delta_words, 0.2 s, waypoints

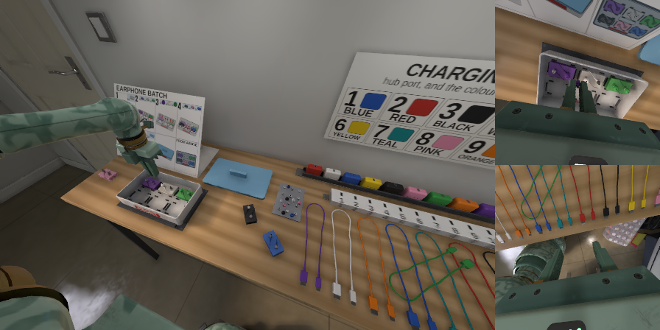R 476 328 -54, 1 100 1, 94 0 -34, 56. L -322 411 384, 0 100 0, 96 0 -30, 8. Base. Camera 1259, 0 70 71, 100 0 0

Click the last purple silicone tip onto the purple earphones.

R right 0 L left 40 down 2 away 7 tipaway 0 close 3 B500500500
